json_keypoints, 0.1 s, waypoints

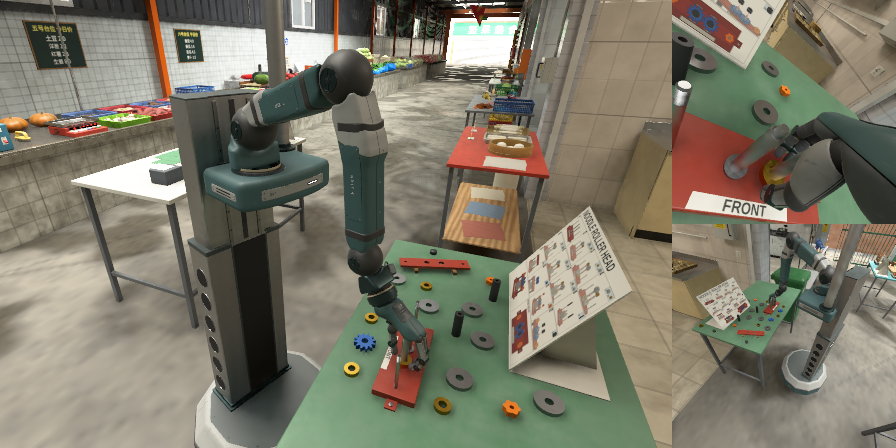R 553 4 41, 0 0 -100, 100 -2 0, 37, tips 15 20 125, 24 73 126, 6 73 125. Base. Camera 855 -537 652, -62 65 -44, 72 69 1
{"arm": {"points": [553.3, 3.9, 160.6, 524.7, 4.7, 40.6, 582.0, 3.3, 40.6], "thumb": [15.4, 20.4, 124.7], "index": [24.1, 72.7, 125.6], "middle": [6.3, 72.8, 125.2]}, "base": [0.0, 0.0, 0.000]}

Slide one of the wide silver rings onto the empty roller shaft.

{"arm": {"points": [550.8, 8.6, 216.6, 519.0, 9.4, 96.6, 582.7, 7.9, 96.6], "thumb": [15.4, 15.4, 124.7], "index": [24.1, 77.7, 125.6], "middle": [6.3, 77.9, 125.2]}}
